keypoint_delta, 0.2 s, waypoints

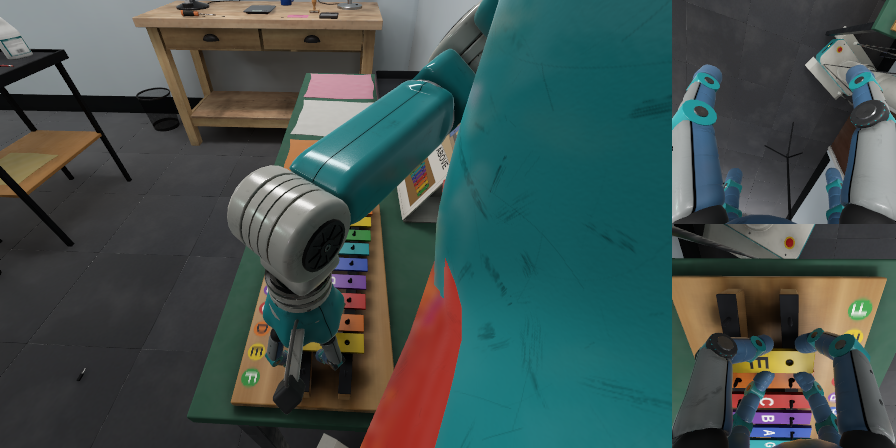R -33 367 158, 1 100 1, -68 -1 74, 31, tips 0 -22 122, 22 0 121, 0 22 121, -22 0 121. L -490 -84 -112, 1 100 0, 50 -1 87, 126, tips 0 73 123, 73 0 123, 0 -73 123, -73 0 123. Base. Head -60 45. Camera 424, 0 71 71, 100 0 0

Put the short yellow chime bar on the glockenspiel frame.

R499504500491499510511500489t499517491i481494490m494481491r524495486 L500500500 B500500500 E500500
